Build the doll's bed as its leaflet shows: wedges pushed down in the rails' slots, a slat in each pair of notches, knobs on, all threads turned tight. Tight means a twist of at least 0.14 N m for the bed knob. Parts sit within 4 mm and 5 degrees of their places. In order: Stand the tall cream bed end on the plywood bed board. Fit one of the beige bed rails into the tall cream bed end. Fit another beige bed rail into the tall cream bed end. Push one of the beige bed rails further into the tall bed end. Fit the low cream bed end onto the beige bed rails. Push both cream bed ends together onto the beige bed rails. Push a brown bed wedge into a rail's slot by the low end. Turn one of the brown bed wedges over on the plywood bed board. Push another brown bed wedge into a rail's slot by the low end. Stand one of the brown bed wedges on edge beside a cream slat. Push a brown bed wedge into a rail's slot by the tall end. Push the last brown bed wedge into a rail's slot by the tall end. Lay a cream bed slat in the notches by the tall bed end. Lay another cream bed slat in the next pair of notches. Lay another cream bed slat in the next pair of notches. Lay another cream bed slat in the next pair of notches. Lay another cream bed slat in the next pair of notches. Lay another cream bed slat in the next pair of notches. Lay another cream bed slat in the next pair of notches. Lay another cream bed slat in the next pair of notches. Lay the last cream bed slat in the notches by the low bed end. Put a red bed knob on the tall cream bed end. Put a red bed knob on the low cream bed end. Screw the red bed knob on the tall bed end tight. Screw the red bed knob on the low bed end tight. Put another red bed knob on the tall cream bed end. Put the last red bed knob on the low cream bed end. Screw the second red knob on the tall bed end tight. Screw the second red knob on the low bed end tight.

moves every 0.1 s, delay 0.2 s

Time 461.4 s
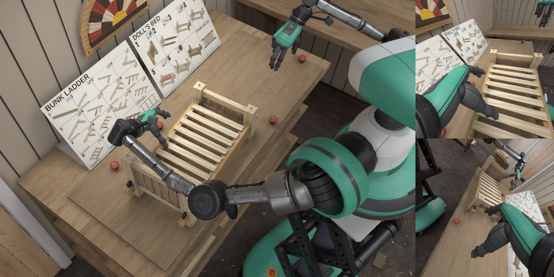C555 R570757519498600497431497428096t515488623i523606624m506606625r490540566l478539559e657729505 L465770449553584508504507400096t515512623i524394624m506394625r490460566l478462559e502740369

R520522534500522499500t500516501i500488501m500488500 L540494518498495505500t500487501i500515501m500512500
R523526539501525500500t500508500i500489500m500488500 L547492521498494505500t499487500i500512500m500512500
R524527541501527500500t500506500i500490500m500489500 L551492522498493506500t499489500i500506500m500512500
R523527542501527499500t500507500i500499500m500498500 L550493523497493506500t500494500i500504500m500505500
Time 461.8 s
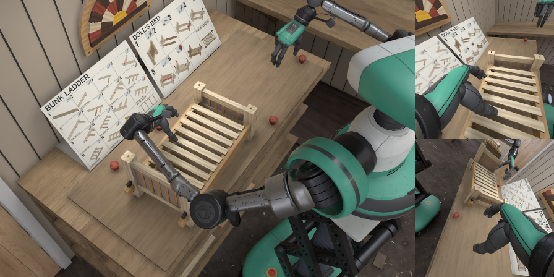C555 R574763527499600497418497442078t515502624i523595626m506596625r490540566l478539559e663730504 L474769453548587508508505400082t516502624i524408625m506403625r490460566l478462559e504744363

R523528542500527499500t500503500i501500500m500499500 L550493523497493506500t500496500m500505500
R523528543501527500500i500501500m500499500 L550493523498494505500t500495500i500503500m500501500l501499500
R523528543501528500500t500504500i500497500m500496500e511500497 L550493523498494505500t500499500i500501500m500502500
R524527542501528499500t500499500i500499500m500498500 L550492523497493506500
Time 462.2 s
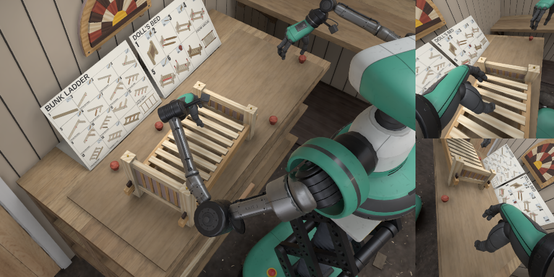C555 R584775546499600498402498479065t515510624i524590626m506589625r490540566l478539559e671731501 L496766463539592509518502402064t515493624i524415625m506413625r490460566l478462559e507748359

R524527542501527499500t500499500i500496500m500498500 L550493523497493506500i500499500
R523528542501527499500 L549494523497493506500
R521528540501526499500 L549500523497493506500
R519527536501524499500m500499500 L549506523497492507500
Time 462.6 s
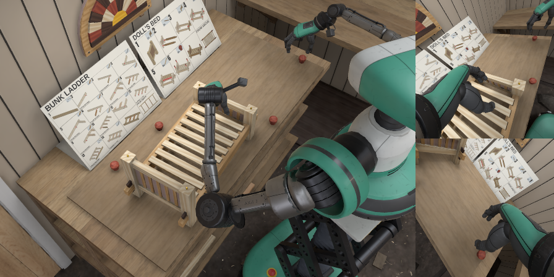C555 R594787564499600499402499519062t515510624i524587626m506586625r490540566l478539559e674732500 L517763473530595509528500404061t515491624i524416625m506415625r490460566l479461559e508750367

R515527529501519499500 L547514522497492507500
R510527520501513500500 L545521521497492507500
R505526511501507500500 L541530518497492507500
R502522504 L536536516498493507500
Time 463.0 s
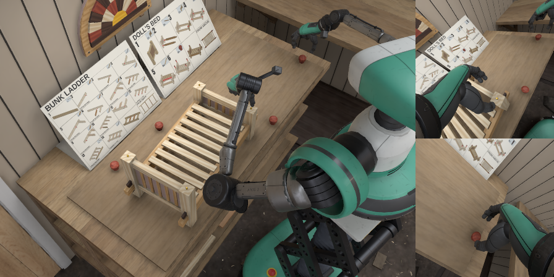C555 R602799580500600499414500551061t515509624i524585626m506585625r490540566l478539559e669735500 L537766483520598507539499408061t515491624i524415625m506415625r490460566l479461559e513753382

R500513501 L533541515498493507500
L530542513497493507500
L528541512497494506500e524507517
L524539511498495505500
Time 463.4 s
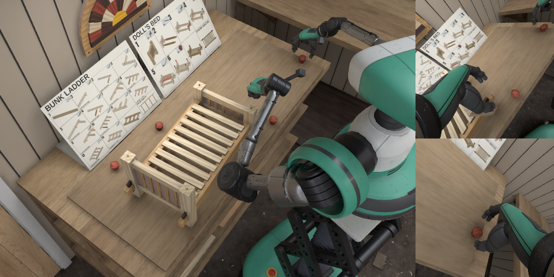C555 R604808583500600500418500557061t515509624i524585626m506585625r490540566l478539559e664739500 L553781491509599505549500413061t515491624i524415625m506415625r490460566l479461559e524758393

R499499499500501500500 L518536508499496504500
R499500499 L512533505499497503500
L507528502
L503522501
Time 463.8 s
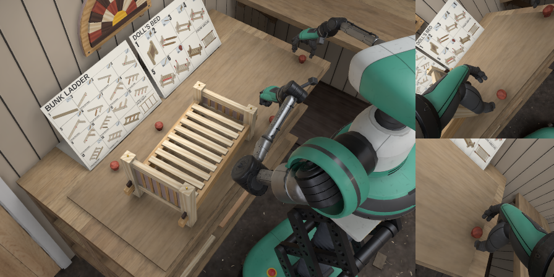C555 R603808583500600500418500557061t515509624i524585626m506585625r490540566l478539559e664739500 L563798496501600501556501417061t515491624i524415625m506415625r490460566l479461559e534761400

L500513500
hold
hold
hold
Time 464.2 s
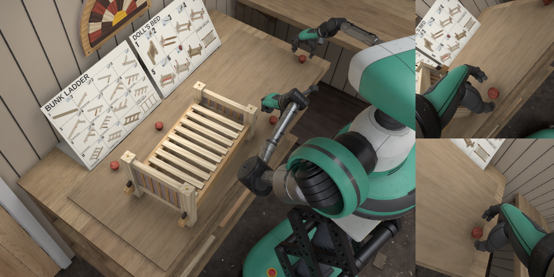C555 R603808583500600500418500557061t515509624i524585626m506585625r490540566l478539559e664739500 L565807497500600501557501418061t515491624i524415625m506415625r490460566l479461559e538763400

hold
R501510500t500506500i500496500m500495500 L501510500t500495500i500505500m500505500
R503520501 L501520500
R502519500i500496500m500495500 L501519500t500495500i500505500m500505500
R501510501t500504500i500495500m500495500 L500510500501499500500t500496500i500505500m500505500
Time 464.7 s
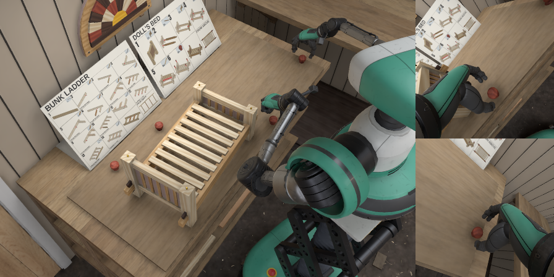C555 R604809583500600500418500557060t515509624i524584626m506584625r490540566l478539559e663739500 L565809497500600501557501418060t515491624i524416625m506416625r490460566l479461559e538764400

Rt500504500i500495500m500495500 Lt500496500i500505500m500505500
R500500500t500504500i500495500m500495500 L500501499500500500500t500496500i500505500m500505500
R500500499t500504500i500494500m500495500 Lt500496500i500505500m500505500
Rt500503500i500494500m500495500 Lt500496500i500505500m500505500
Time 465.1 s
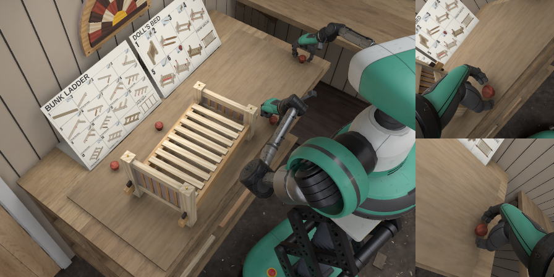C555 R604815583500600500418500557047t515516624i524578626m506577625r490540566l478539559e660741499 L565814497500600502558501418047t515485624i524423625m506423625r490460566l479461559e539765399

Rt500504500i500494500m500495500 Lt500496500i500505500m500505500
Rt500504500i500494500m500495500 Lt500496500i500505500m500505500
Rt500504500i500494500m500495500 Lt500496500i500505500m500505500
Rt500504500i500494500m500495500 Lt500496500i500505500m500505500
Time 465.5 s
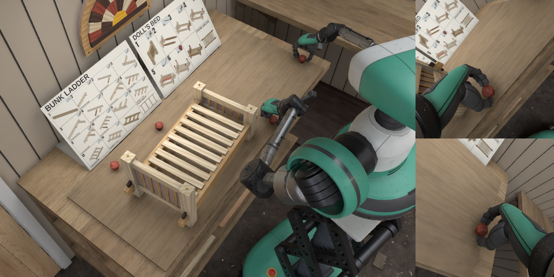C555 R604815583500600500418500557036t515520624i524571626m506571625r490540566l478539559e660741499 L565815497500600501557501418037t515480624i524429625m506429625r490460566l479461559e539765399

Rt500504500i500493500m500495500 Lt500495500i500505500m500505500
Rt500499500i500499499m500495500 Lt499500500i500499500m500505500
Rt500505499i500496499m500498499 Lt500498500i500501500m500501500
Rt501516496i499492497m500495497r500500498l501500498 Lt501488498i499505499m500504498r500500499l500500499
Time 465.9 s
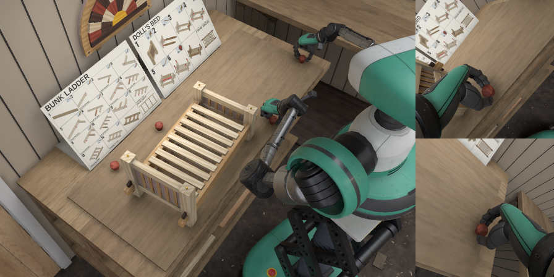C555 R604815583500600500418500557028t515522625i524565626m506566625r490540566l478539559e660741499 L565814497500600501557501418028t515477625i524434626m506434626r490460566l479461559e539765399

Rt502526493i498488497m500492496r500500497 Lt502479494i499510497m500507496r500500497l500500497
Rt503528492i498487496m500490496l501501497 Lt501483496i499508498m500507497
R500498500i498486496m499489496r500500497 L500498500t501482495i499510497m500508497r500500497
R500490500i498485495r500500497l501500498 L500490500r500500497l501500498e496496502
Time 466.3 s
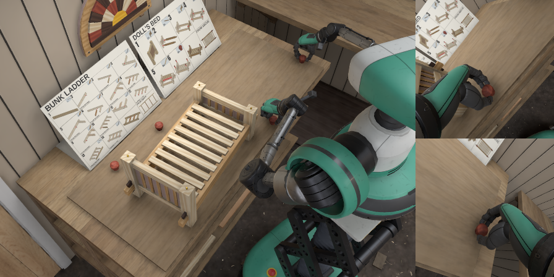C555 R604815583500600500418500557026t515524624i524564626m506564625r490540564l479539558e660741499 L565814497500600501557501418026t515476625i524434626m506435625r490460565l479461558e539765399

R500482500t503525492i497485495l500500498 L500481500t502482495m499509497l501499498e494495503
R500478500r500500497l500500498 L500478499i498510497r500500497l500499498e495495503
R500478499 L500479500t502481495r500500497l500500498e496496503
R500480500r500501497l500501498 L500481500i498511497l500500498
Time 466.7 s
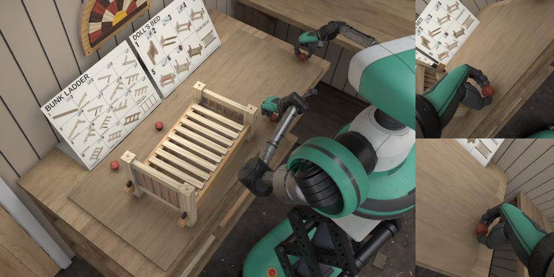C555 R604811583500600500418500557024t515525624i525564626m505564625r490540561l479540555e662740499 L565811497500600501557501418025t515475624i524434625m506435625r491460561l479460555e538764400

R500485500 L500485500m500509496r499499497l500499498
R499491500 L500491500t503480494l500499498
Rt502525492r500501498l500501498 Lt503479494
Li498512496r500499499l500499499
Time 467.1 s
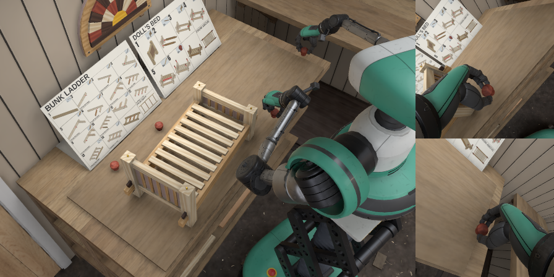C555 R604803583500600500418500557024t515525624i524564626m505564625r490541558l478541553e667737500 L565803496500600501558501418025t515475624i524434625m505436625r491460558l479460553e537762401

Lm500509496r500498499
Rr499501499 Lt502478493
Lt502477493
hold
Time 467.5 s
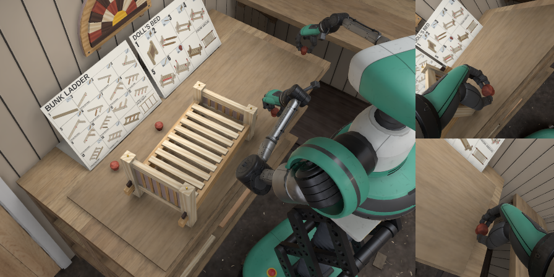C555 R604803583500600500418500557024t515525624i524564626m505564625r490542556l478542551e667737500 L565802496500600501558501418025t515475624i524435625m505436625r490458556l478458551e537762401

Li498513496m500510496
L500499500t503476492
Le488489506
Le479478511
Le477472514
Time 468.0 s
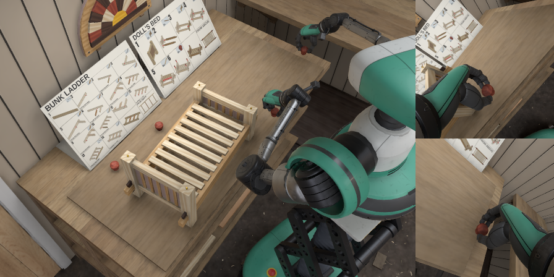C555 R604803583500600500418500557024t515525624i524564626m505564625r489542556l478542551e667737500 L565802496500600501558501418024t515475624i524435625m506436625r490457556l478458551e537762401

L499499500e479470514
Le482469515
Le485468515
Le488467515
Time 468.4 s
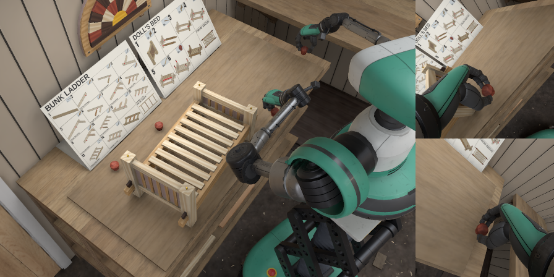C555 R604803583500600500418500557024t515525624i524564626m505564625r489542556l478542551e667737500 L565802497500600501557501418024t515474624i524434625m506436625r490457556l478458551e528751406

L499499500e491466515
L499499500500500500500e495474511
Le498487505
hold
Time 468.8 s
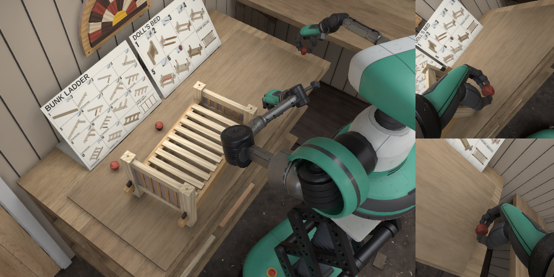C555 R604803583500600500418500557024t515525624i524564626m505564625r489542556l478542551e667737500 L565802497500600501557501418024t515474624i524434625m506436625r490457556l478458551e522737413

hold
R492494488500492499500 L496486497500496500500
R484489475500484499500 L491471494500492500500
R478485465500478500500e512495499 L487459492500490500500
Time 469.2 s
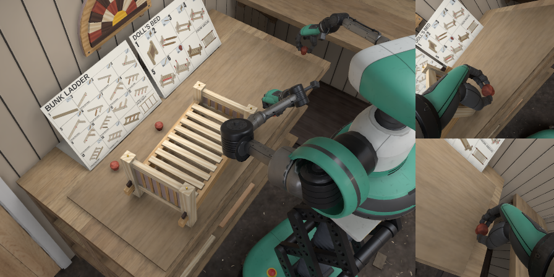C555 R604803583500600500418500557024t515525624i524564626m505564625r489542556l478542551e667737500 L565802497500600501557501418024t515474624i524434625m506436625r490457556l478458551e522734414

R474483459500474500500 L484454491500488500500i497514496e488481498
R472481456499471500500t501525492r500501500 L483450490499487500500e489479498
R472482455499471500500 L483449490499486500500e491480498
R471481456499471501500 L483449490499486500500e492480498
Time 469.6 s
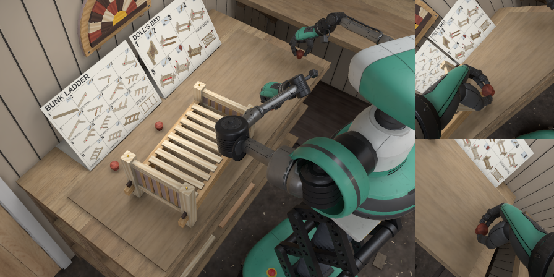C555 R596797569501600501405500530024t515525624i524564626m505564625r489542556l478542551e671735500 L560786493500600502568502427024t515474624i524434625m506436625r490457556l478458551e518728413

R472482456499471500500 L483450490499487500500e493480499
R471481456499471500500 L481450488500486500500e493478498
R471480455499471500500 L477452486500485500500e490469494
R471480455499471500500 L470458483499484500500e487456489
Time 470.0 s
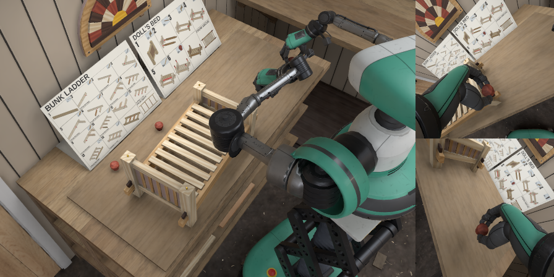C555 R584789550501600501401501488024t514525624i524564626m505565625r490543556l478542551e669735500 L553765489500600501582501442024t515474624i523434626m506436625r490457556l478458551e514720412

R471482456499472500500 L465465479499484500500e486453483
R471482456499472500500 L460474475499484500500e484458475
R472480456499471500500 L457482473499485500500e485462469
R472481456499471500500 L455490472500485500500e486469466
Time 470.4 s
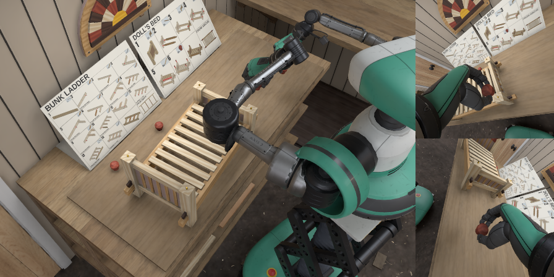C555 R572781531501600500415501448024t514525624i524564626m505565625r490543556l478542551e661735502 L541747482499600501593501462024t515474624i523434626m506436625r490457556l478458551e508704407

R472482456499472500500 L454496472500486500500e486482465
R472482456500472500500 L454499472499487500500e486495466
R472481457500472500500 L454500472499487500500t501476493i498515495e487502467
R472482457499472500500 L454500471499486500500e489504468
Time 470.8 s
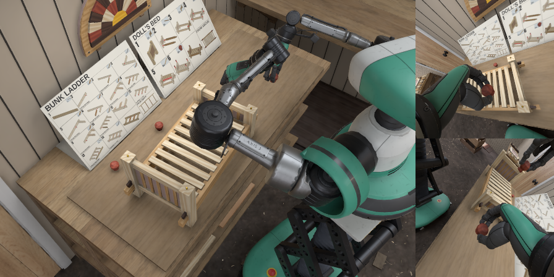C555 R561773512500600500444500417024t514525624i524564626m505565625r490543556l478542551e647734503 L522742470499600501599501484024t515474624i523434626m506436625r490457556l478458551e502691392

R472482457499472500500 L454500471499486500500e491504469
R474482459500473500500 L454500472499487501500e493504471
R476485462500475500500 L454499472500487501500e494505471
R480497468500480499500 L455500471500486500500e496504473
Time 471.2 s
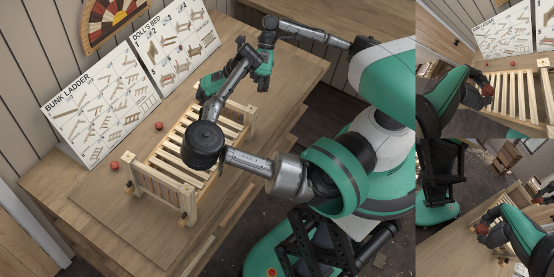C555 R549766494500600500483500401024t514525624i524564626m505565625r490543556l478542551e628731500 L502743457500600500600500504024t514475624i523435625m506436625r490457556l478458551e497693378

R484508475500484500500e475490489 L455499472500486500500
R492517486499491500500e488491496 L455501472499487501500
R497517496500497500500e497495499 L454499473499487501500
R500512500 L455500473500487500500
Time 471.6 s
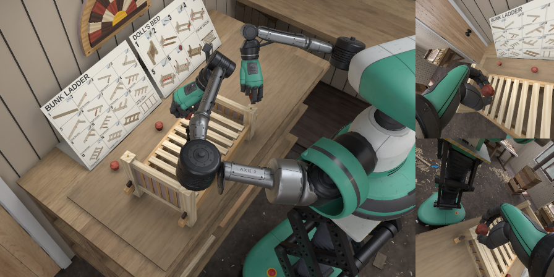C555 R540764479501600501515501401024t514525624i524564626m505565625r490543556l478542551e613727494 L482743445500600500597500524024t514475624i523435625m506436625r490457556l478458551e495694366

R501505500 L455500472500486501500
L455500471500486501500
L455499472500487500500t504476492
R500499500 L457500473500488500500
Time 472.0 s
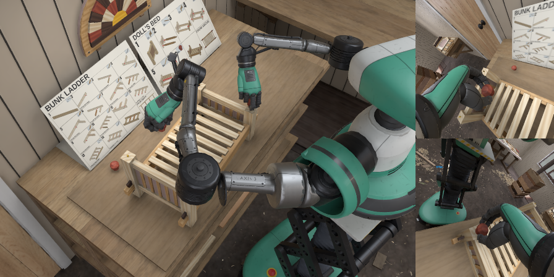C555 R539769478501600501518500402024t514525624i524564626m505565625r490543556l478542551e612726494 L462743433500600500591500542024t514475624i523435625m506436625r490457556l478458551e495696359

L461503476499489501500e500501499
L470511481499491501500e500500501
L479517487500493501500
Ri497484494m501488495 L489521493500496501500
